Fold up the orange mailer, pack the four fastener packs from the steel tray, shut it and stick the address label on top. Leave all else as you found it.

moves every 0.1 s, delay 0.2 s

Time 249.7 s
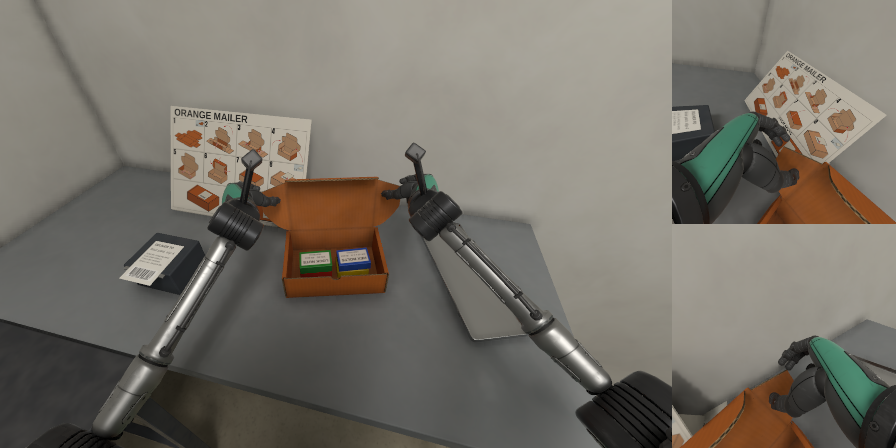C542 R537602391451553569582500558044t515517624i523577625m506577625r490540566l479539559e583596271 L461602385541554574588500452044t515483625i524424626m507423625r490460566l478461559e431604262 E498540

L500500500
hold
hold
hold
R500500501
R501500501
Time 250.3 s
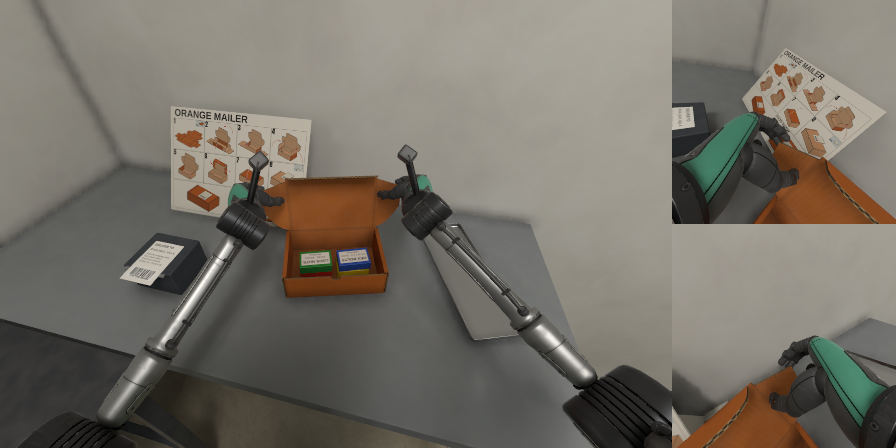C542 R536603393452553569582499557044t515517624i523577625m506577625r490540566l479539559e580596273 L463603387540554574588500452044t515483625i524424626m507423625r490460566l478461559e431602264 E498540

hold
hold
Ri500495500m500495500 Lt500493500i500506500m500505500
hold
Ri500495500m500495500 Li500506500m500505500
Ri500495500m500495500 Lt500495500i500506500m500505500
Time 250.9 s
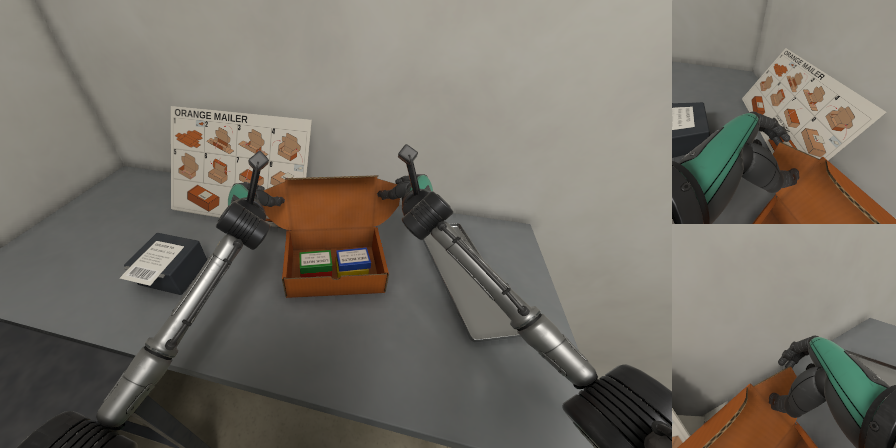C542 R536603393452553569582499558045t515517624i523577625m506577625r490540566l479539559e580596273 L463603387541554574588500452044t515483625i524424626m507423625r490460566l478461559e431602264 E498540

Ri500495500m500495500 Lt500496500i500506500m500505500
Ri500495500m500495500 Lt500496500i500507500m500505500
Ri500495500m500495500 Lt500495500i500507500m500505500
Ri500495500m500495500 Lt500500499i500507500m500505500
R500499500i500495500m500495500 Lt500501500i500507500m500505500
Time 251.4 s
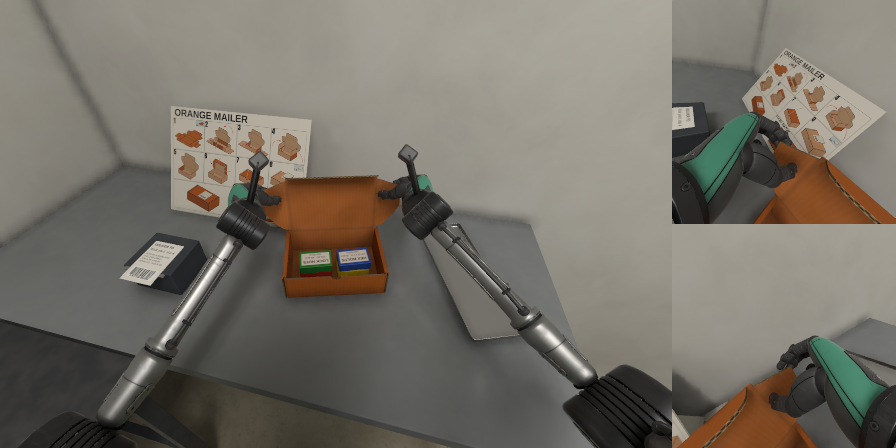C542 R536603393452553569582499557035t515517624i523567625m506567625r490540566l479539559e580596273 L463603387541554574588500452025t515474625i524435626m506433625r490460566l478461559e431602264 E498540

Ri500495500m500495500 Li500503500m500505500
Ri500495500m500495500 Li500501499m500505500
Ri500495500m500495500 Lm500505500
Ri500495500m500495500 Lm500505500
Ri500495500m500495500 Lm500505500
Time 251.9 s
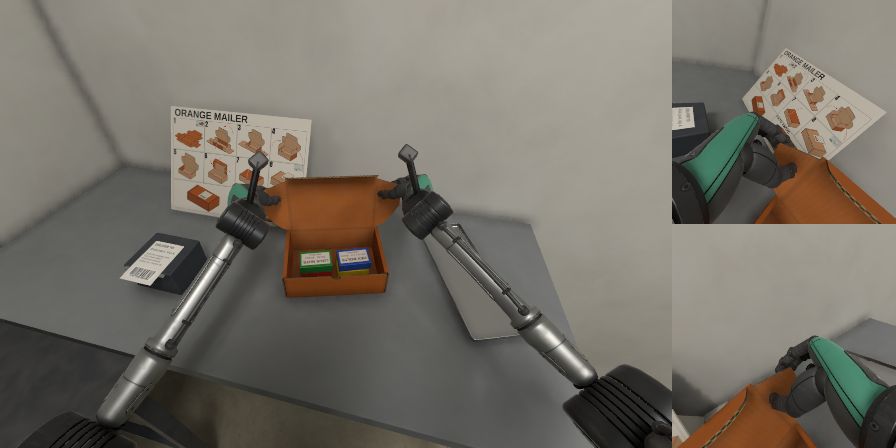C542 R536603393452553569582499557028t515517624i523560626m506560625r490540566l479539559e580596273 L463603387541554574588500452018t515474625i524442626m506440625r490460566l478461559e431602264 E498540

Ri500494500m500495500 Lm500506500
R500500500t500504500i500498500m500499500 Lt501492498i499502499m500502498
Rt501513499i499496498m500497498r500500499l500500499 Lt501483495i498506498m499505496r500500498l501499498
Rt502517497i499495497m499496497r500500497l501500497 Lt502475492i498510496m499508494r500500497
Rt501511498i499497498m499498498 Lm499510495l501499497
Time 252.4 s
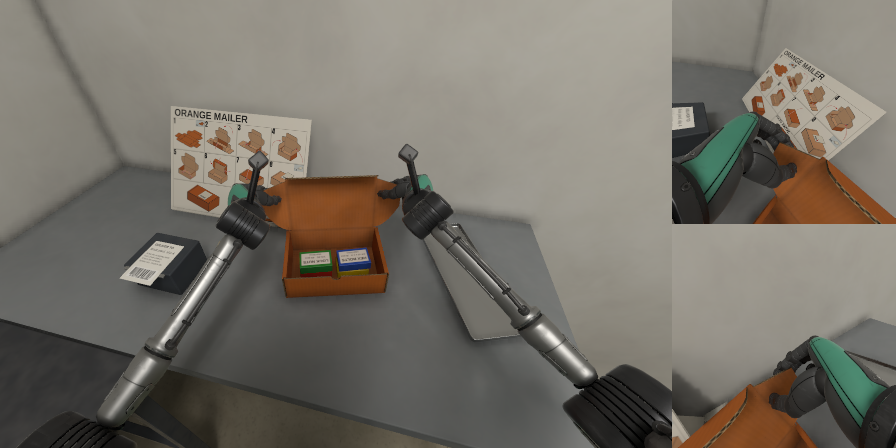C542 R536603393452553569582499557021t515517624i524553626m506553625r490540566l479539559e580596273 L463603387541554574588500452014t515473625i524442625m507446626r490460566l478461559e431602264 E498540

Rt501510498i499494498m499494498r500500497 Lt503483494m499511494r500500497
Rt501510498i499494498m500493497r500500497l500500498 Lr500500497l500500498
Rt501512498i499493498m500492497l500500498 Lt503483494i499505499m499511494r500500497l500500498
Rm500494497r500500497l500500498 Lr500500497l500500498
Rt502515497i499494499m499493498r500500497l500501498 Lt503482494i499506498m499512494r500500497l500499498
